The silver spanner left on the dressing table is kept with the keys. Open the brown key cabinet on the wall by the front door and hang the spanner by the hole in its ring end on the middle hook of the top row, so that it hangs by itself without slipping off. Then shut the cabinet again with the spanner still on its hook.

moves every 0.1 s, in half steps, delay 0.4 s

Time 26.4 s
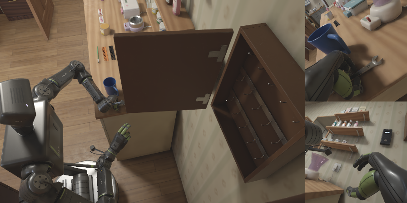C557 R461796398544533583534408519054t515512624i524581625m506581625r490540566l479539559e446782282 L442826458520598508511506401008t517469606i518437608m506456574r490460566l479461560e383764481

Li500505500
Lt500498501i500501499r500500499l500500499
Lt500496500i500502498m500500497r500500497l500500497
Lt500496499
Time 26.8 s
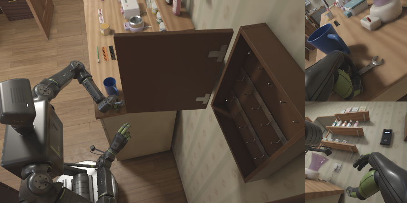C557 R461796398544533583534408519054t515512624i524581625m506581625r490540566l479539559e446782282 L442826458520598509511506401005t518469605i519443608m506456574r490460566l479461560e383764481

Lt500496499i501504498m500500497r500500497l501500497
Lm500500497r500500497l501500498
Lm500500497r500500497l500500498
R497502501t500511500i499489500m500489500 L499500497500502500500t499498499m500500497l500499498
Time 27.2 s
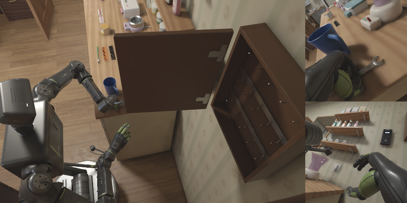C557 R461796398544533583534408519054t515512624i524581625m506581625r490540566l479539559e446782282 L441826458520598509511506401002t518467606i519444608m506456572r490460564l479461558e383764481

R492508507t500507500i499497501m500497500 L501498487500506500500
R489514515501498498500t500502500i500497500m500497500 L503496479499512502500m500500498r500499499l500499499
R485518519502498496500t500503500i500495500m500496500 L506496472498522504500
R483522523503498497500i500494500 L507496470500528504500r499499499
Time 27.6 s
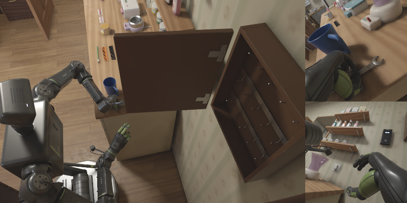C557 R461796398544533583534408519053t515513624i524581625m506581625r490540566l479539559e446782282 L441826458520598509511507401002t518467606i519443608m506456569r490460561l479461555e383764481

R480524524503498497500 L504496473500530504500t500500499i500504498r499499498l500500499
R483526523502498496500t500504499m500498499 L502496477500534504500r500499499e500486504
R483526523502498496500t501514497i499493498m500493498r500501498l500500498 L502496481500534504500l501500500
R482524525t500502500i500498500m500498500r500501500l500499500 L502498486501534503500m500500501r500500501
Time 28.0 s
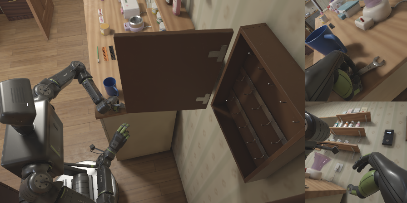C557 R458800402544532584532407519039t515520624i524573625m506574625r490540566l479539559e445784285 L443826454519598506499506400002t518466606i519443608m506456567r490459560l479459554e384764481

R483524523502498496500t500507499i500495499m500496499r500500498l500500499 L502498492503534503500
R483524523502498496500t499493502i501504501m501504501r500500501l500500501e493512534 L500498496503536503500
R481526522502498496500e492510536 L499498497502536505500
R482524525502498496500m500503501 L498498499502534505500
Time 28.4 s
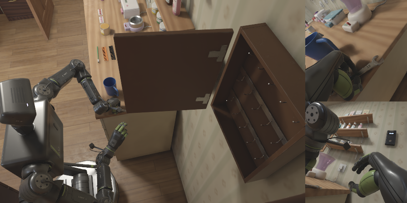C557 R455806408544530585530406518023t516529623i523567625m506567624r490541565l479539558e443789292 L443825450517599502475506403003t518467606i518443608m506456567r490458559l479459554e383762482

R482526525502498496500t500498500 L501498498503534503500
R483524523502498496500 L499498497503536503500l500500501
R483524523 L498498499503536503500
R483524523501498498500 L498498499503534503500
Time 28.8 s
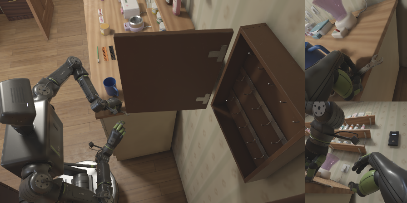C557 R451811413543528586527405517031t515524624i524570625m507570625r490541566l478539559e441792299 L444825449513599500450506414003t518467606i518444608m506456567r490458560l479459554e379758484

R483524523503498497500 L499498497503534503500
R484524521503498497500 L499498497500532504500
R485520519502498496500 L501498498501528503500
R489514515 L499498497501524503500
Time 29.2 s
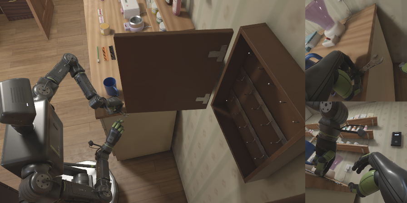C557 R448817419543526587525404516032t515523624i524570626m506570625r490541566l478539559e437795306 L444825449510599499429507430003t518468606i518444608m506456567r490458560l478459555e374754486

R491510509 L499498497501518503500
R493506506 L499498497502510501500
hold
L499498497500502500500
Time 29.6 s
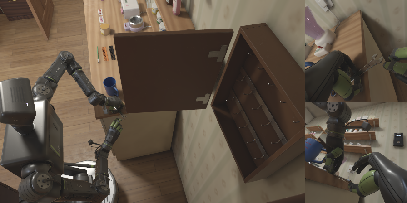C557 R445822424542523588522404515032t515523624i524570626m506570625r490541566l478539559e433797313 L444825449507600498415505448003t518467606i518444608m506456567r490458560l478459555e369751488

hold
hold
R501498503501498498500t500503500i500498500m500499500 Li500501499
R502500510t501511498i499494499m500495499r500500498l501500499 Lt500499500i500501500
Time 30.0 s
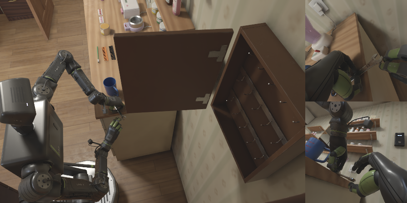C557 R444823425542523588522404515032t515523624i524570626m506570625r490541566l478539559e432798316 L444825449506600499412505453003t518467606i518444608m506456567r490458560l478459555e368750488

R506500516t500505499i500497499m500498499r500499500l501500500 Lt500502500i500498500
R506498520500498500500t501512497i499493498m500494498r500500498l500500499 Lt500505502i499496500
R506498520t499496501i500501501m500500501r500500501l500500501 Lt499510500i499488500m500500501r500500501l500500501
R504498520500498500500m500501501 L499496497t499507500m500500502r500501503l500501502
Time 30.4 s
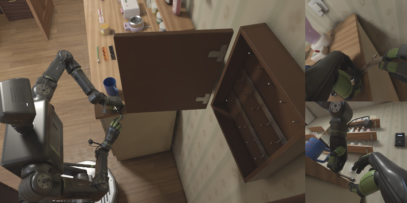C557 R444823426541523588521403515030t515525624i524569626m506570625r490541566l478539559e432798316 L444825449506600498411504454003t518467606i518443608m506456567r490458560l478459555e368750488

R505500518e488504517 L499488497t499503499i499493500m500500505r500501504l501502503
R506498516e486506516 L499476497m500500505r500502503l501501503
R506498511e487506514 L505462498t500499500m500500504r500500502
R506498511e490504513 L514452498m500500502r500500502l500500502
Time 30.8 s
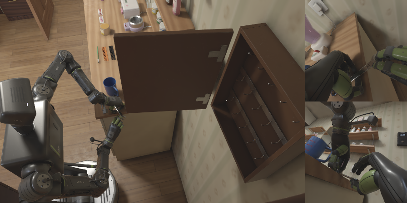C557 R445824431540522589521403515019t515532623i523565625m506566625r490540565l479539559e431797321 L444826449506600498411504454013t518474607i518436608m506456568r490459561l478460555e368750488

R504498511e490504513 L520450496
R503498508e489504510 L519458498
R503498503e490504507 L514468498
R501498503e491504505 L510476498
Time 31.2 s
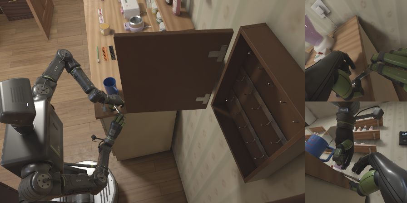C557 R447824435540522589521403515025t514527624i523567626m506567625r490540566l479539559e428798324 L445818449506600498411505454016t517475607i517431608m506457573r490460565l479461559e367747489

L503486497
hold
hold
Rt501505500i500494499m500496500 L499498497
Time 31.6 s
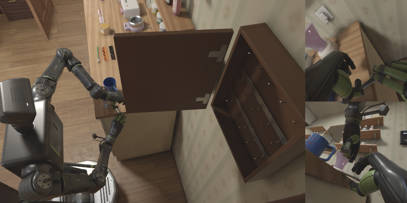C557 R448824437540522589521403515025t514527624i523567626m506567625r490540566l479539559e426799325 L449812449506600498411504454016t517475607i517431608m506457574r490460566l479461560e369746489

hold
Ri500494500m500496500
Rt500503500i500496500m500495500
Rt500503500i500496500
Rt500503500i500495500m500495500
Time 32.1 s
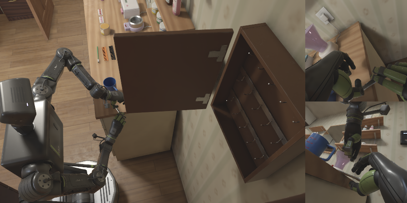C557 R448824437540522589521403515021t515529624i523564625m506565625r490540566l479539559e426799326 L449811449506600498411504454016t517475607i517431608m506457574r490460566l479461560e369746489

Rt500503500i500496500m500495500
Rt500503500i500495500m500495500
Rt500504500i500495500m500495500
Ri500495500m500495500
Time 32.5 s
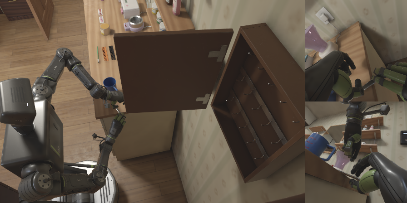C557 R448824437540522589521403515011t515533624i523558625m506560625r490540566l479539559e426799326 L449811449506600498411504454016t517475607i517431608m506457574r490460566l479461560e369746489

Rt500503499i500498499m500498499
Rt501512496i498495497m500495497r500500498l500500498
Rt502520492i498492496m499492495r500500497
Rt502521491i497490495m499491494l501500497
